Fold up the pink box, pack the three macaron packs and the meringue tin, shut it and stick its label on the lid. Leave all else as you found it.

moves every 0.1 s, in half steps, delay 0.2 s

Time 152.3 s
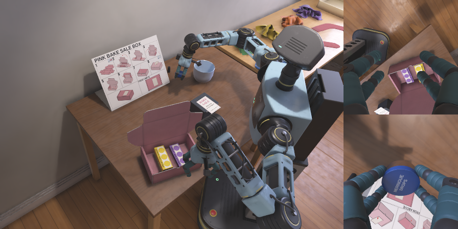C547 R533739549482598505475500403040t518472631i519528631m481529631r481471631e617687566 L537697368500600500400500503055t518536631i519464631m481464631r481536631e584678319

B488551456
B488555452
B487559449
R501498497 B486563446
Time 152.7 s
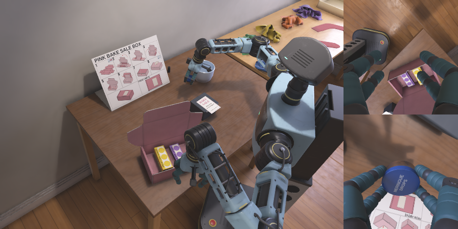C547 R548739539482598507462500407040t518472631i519528631m481529631r481471631e633687544 L528697359500600500401500517055t518536631i519464631m481464631r481536631e568678304

B486565444
B486567442
B485569440
B485570439
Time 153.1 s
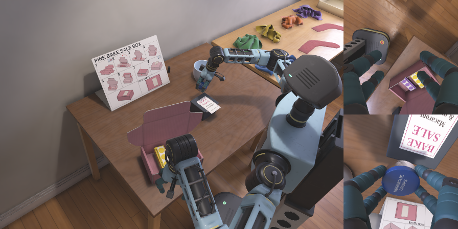C547 R564739523484598510447500415040t518472631i519528631m481529631r481471631e649687514 L514697349500600500406500533055t518536631i519464631m481464631r481536631e544678288

B485570439
B485570439
B485569440
B485568441
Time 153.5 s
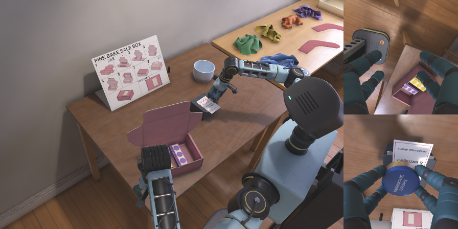C547 R579739503486598513432500426040t518472631i519528631m481529631r481471631e661687478 L497697342500600500414500550055t518536631i519464631m481464631r481536631e515678276

B485566442
B486564444
B487561447
B487558450
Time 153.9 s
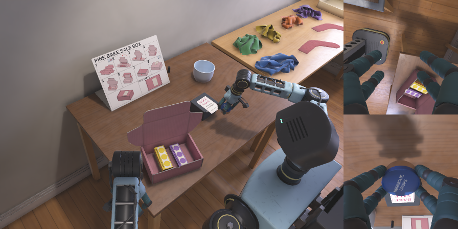C547 R590739482489598516420500440040t518472631i519528631m481529631r481471631e666687443 L480697338500600500424500565055t518536631i519464631m481464631r481536631e487678270

B487554454
B488549457
B490544461
B491540465
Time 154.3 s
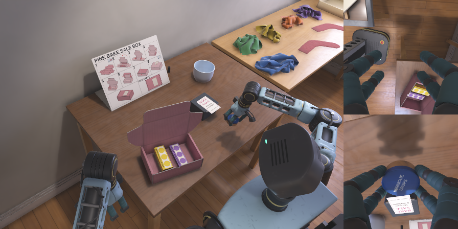C547 R595739463491598517412500452040t518472631i519528631m481529631r481471631e665687414 L465698336500600500434500575055t518536631i519464631m481464631r481536631e463678269

B492534470
B493528476
B494522481
B495517486
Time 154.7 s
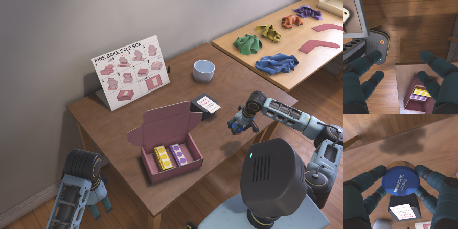C547 R597739452493598518408500460040t518472631i519528631m481529631r481471631e662687396 L456698337500600500441500581055t518536631i519464631m481464631r481536631e447678270

B497510491
hold
hold
hold
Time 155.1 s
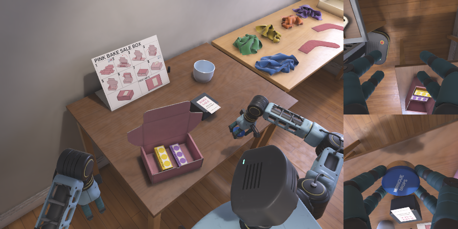C547 R597739447493598518407500463040t518472631i519528631m481529631r481471631e661687390 L453698337500600500444500583055t518536631i519464631m481464631r481536631e442678270

hold
hold
hold
hold
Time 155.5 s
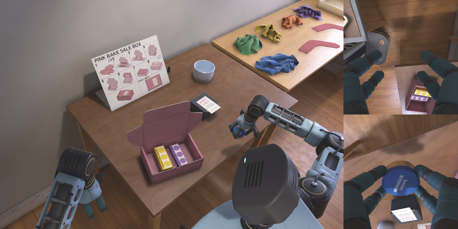C547 R598739448493598518407500463040t518472631i519528631m481529631r481471631e661687390 L454697338500600500444500583055t518536631i519464631m481464631r481536631e443678270

hold
R457502485
R410502470
R373504457
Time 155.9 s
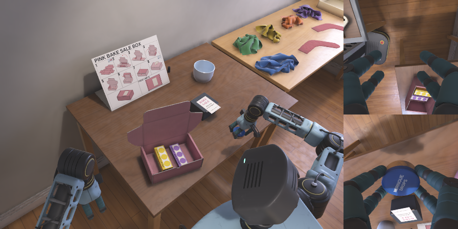C547 R596739447493598518407500463040t518472631i519528631m481529631r481471631e661688390 L454697338500600500444500583055t518536631i519464631m481464631r481536631e443678270

R360504454
R360504454
R360504454e397510544
R361504453
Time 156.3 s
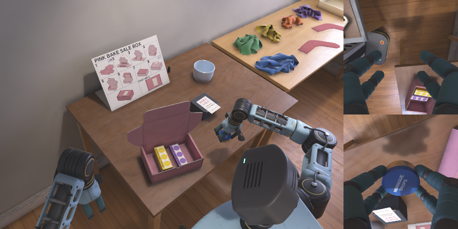C547 R574740441494598518407501463040t518472631i519528631m481529631r481471631e647691399 L454697338500600500444500583055t518536631i519464631m481464631r481536631e443678270

R361504453501498502500
R361504453
R361504453
R360504454
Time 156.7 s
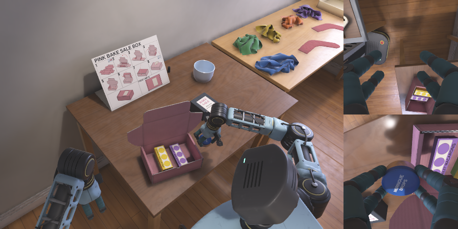C547 R551741434494598518407501463040t518472631i519528631m481529631r481471631e628692405 L454697337500600500444500583055t518536631i519464631m481464631r481536631e443677270

R367504454499498503500
R406502467
hold
R486500492
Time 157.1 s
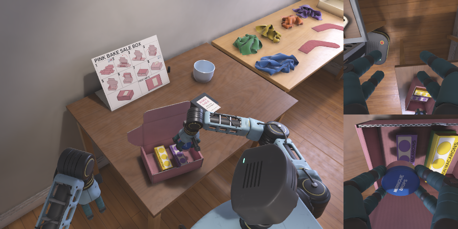C547 R529742427493598517408501462040t518472631i519528631m481529631r481471631e608693405 L453698337500600500444500583055t518536631i519464631m481464631r481536631e443677270

hold
hold
hold
R502498499
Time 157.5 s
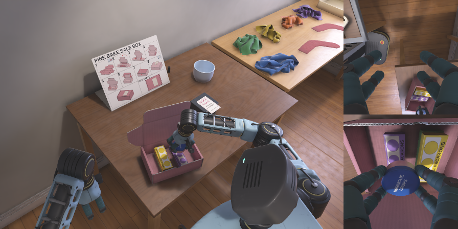C547 R527742427493598517408500462040t518472631i519528631m481529631r481471631e606694405 L454697337500600500444500583055t518536631i519464631m481464631r481536631e443677270

hold
R506498501
hold
R506498501
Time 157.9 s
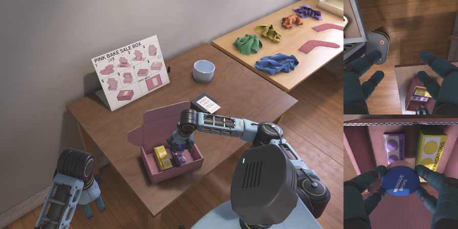C547 R527742427493598517408500462040t518472631i519528631m481529631r481471631e606694405 L454697337500600500444500583055t518536631i519464631m481464631r481536631e443677270

hold
hold
hold
R510518508
R517540515e512510500
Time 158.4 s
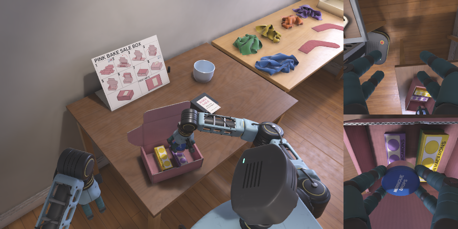C547 R527742427493598517408500462040t518472631i519528631m481529631r481471631e607694405 L454697337500600500444500583055t518536631i519464631m481464631r481536631e443677270

R516562518
R510570512
R504574507
R502572503
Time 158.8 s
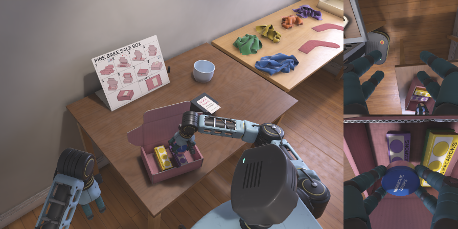C547 R529750430493598517408500462040t518472631i519528631m481529631r481471631e608696404 L454697337500600500444500583055t518536631i519464631m481464631r481536631e443677270

R501558502
R503540501
hold
R502508499
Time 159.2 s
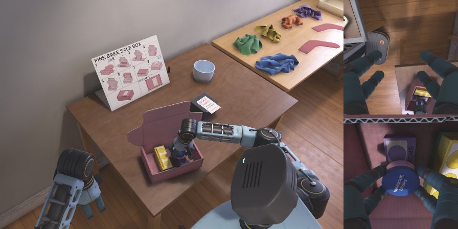C547 R529761430493598517408500462040t518472631i519528631m481529631r481471631e607701403 L454697337500600500444500583055t518536631i519464631m481464631r481536631e443677270

hold
hold
hold
Rt500506499i501490498m501490498r501510498
Rt500502499i500497499m500497499r500503499
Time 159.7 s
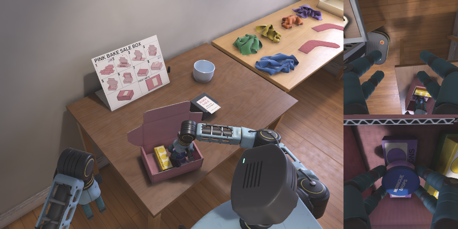C547 R529762430493598517408500462042t518471631i519529631m481530631r481470631e607701403 L454697337500600500444500583055t518536631i519464631m481464631r481536631e443677270

Rt500499500i500501500m500501500r500499500
Rt500497500i500503500m500503500r500497500
Rt500495500i500505500m500505500r500495500
Rt500493500i500508500m500507500r500493500
Ri500506500m500505500r500495500
Rt500497500i500503500m500502500
hold
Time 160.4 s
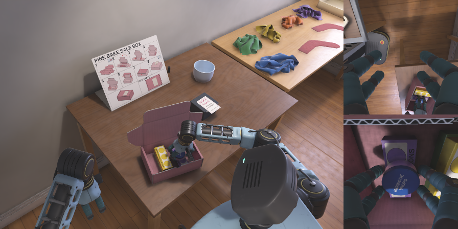C547 R529762430493598517408500462054t518465631i519535631m481536631r481464631e607701403 L454697337500600500444500583055t518536631i519464631m481464631r481536631e443677270

Rr500501500
Rr500501500
R503490498
R503480498
R503458498
R503436498
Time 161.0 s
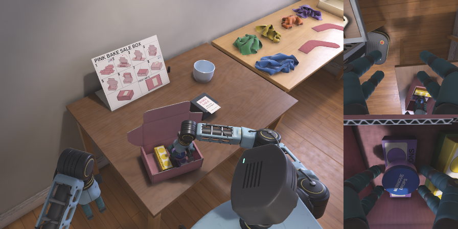C547 R529761430492598518408500462056t518464631i519536631m481536631r481464631e608701403 L454697337500600500444500583055t518536631i519464631m481464631r481536631e443677270

R504408495
R505394492e503450512
R506416491e499458510
Re499476506
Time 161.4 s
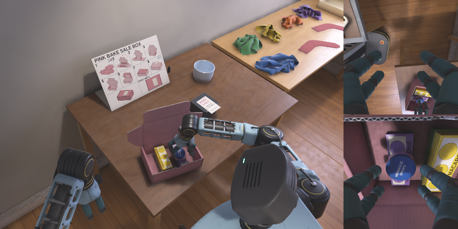C547 R529748430492598518408500462056t518464631i519536631m481536631r481464631e608696405 L454698337500600500444500583055t518536631i519464631m481464631r481536631e443678270

hold
hold
hold
hold
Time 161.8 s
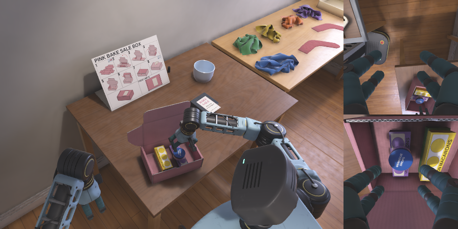C547 R529742429492598517408500462056t518464631i519536631m481536631r481464631e609693405 L454697337500600500444500583055t518536631i519464631m481464631r481536631e443678270

R502494499e497496499 L503494498e500494500
R502482499e497484499 L503482498e500482500
R502464499e497466499 L503464498e499466503
R504446500e497452499 L503446498e498452504
R503434498e497442499 L503432498e499442503
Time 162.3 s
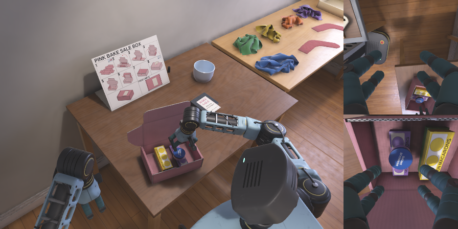C547 R529739429493598517408500462056t518464631i519536631m481536631r481464631e609690405 L454695337500600500444500583055t518536631i519464631m481464631r481536631e443675270

R503434498e497440499 L502434499e499440503
R502438499e497440499 L502436499e499440503
R502446499e497444499 L503446501e499444503
R503462501e497454499 L503460501e500454500
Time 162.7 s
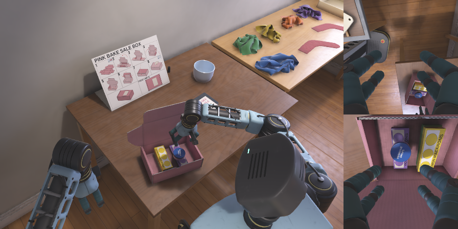C547 R529729429493598518408500462056t518464631i519536631m481536631r481464631e609680405 L454684337500600501444500583055t518536631i519464631m481464631r481536631e443666271

hold
L503492498
R503496498
hold
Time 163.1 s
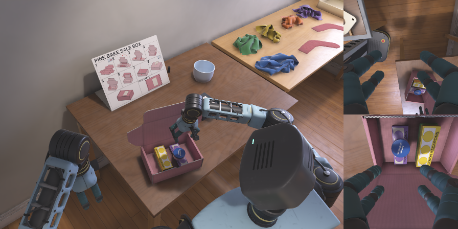C547 R529724429493598517408500462056t518464631i519536631m481536631r481464631e609675405 L454680337500600500444500583055t518536631i519464631m481464631r481536631e443660270

hold
hold
R531494500483524511500t500505500i500495500m500495500r500505500 L514512529497474483500t500495500i500505500m500505500r500495500
R558490499465546520500t500512500i500488500m500488500r500512500 L524524560495448465500t500488500i500512500m500512500r500488500
R580488499452564528500t500512500i500488500m500488500r500512500 L530534585492430453500t500488500i500512500m500512500r500488500
